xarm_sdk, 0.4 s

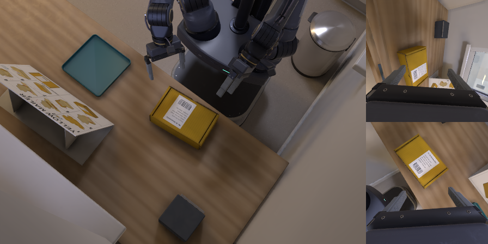R 451 -84 171, 30 33 -90, 83 -55 8, 110. L 419 136 203, 79 -10 -61, 60 -14 79, 110. Base. Camera 1006 247 1513, -30 -13 -95, -53 85 5
right.set_servo_cartesian([451.2, -83.5, 171.4, 174.9, -26.0, 58.9])
right.set_gripper_position(850)
left.set_servo_cartesian([418.8, 136.1, 203.3, 127.6, -3.0, 80.6])
left.set_gripper_position(850)
base.move(0.0, 0.0, 0.0)

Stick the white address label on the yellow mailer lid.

finish()
